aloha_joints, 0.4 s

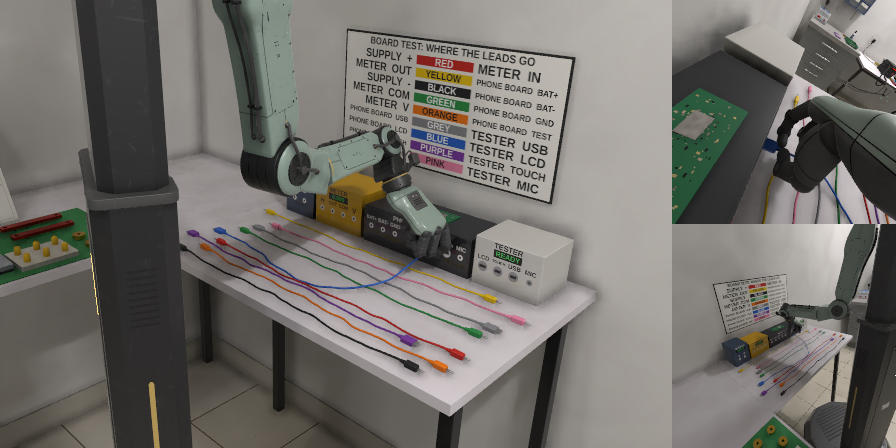R joints -33 3 87 -33 -91 106, 495 135 37, 9 13 -99, 34 -94 -9, 0, tips 22 43 130, 31 62 132, 8 54 76, -13 52 68. Torso joints 801. Base. Camera -194 -1003 643, 36 85 -38, 93 -38 3
[-0.571, 0.054, 1.510, -0.568, -1.584, 1.842, 0.00, 0.022, 0.043, 0.130, 0.031, 0.062, 0.132, 0.008, 0.054, 0.076, -0.013, 0.052, 0.068, 0.801, 0.000, 0.000, 0.000]

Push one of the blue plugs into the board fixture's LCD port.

[-0.568, 0.032, 1.545, -0.567, -1.590, 1.834, 0.05, 0.022, 0.035, 0.129, 0.024, 0.076, 0.130, 0.008, 0.052, 0.085, -0.013, 0.049, 0.075, 0.801, 0.000, 0.000, 0.002]
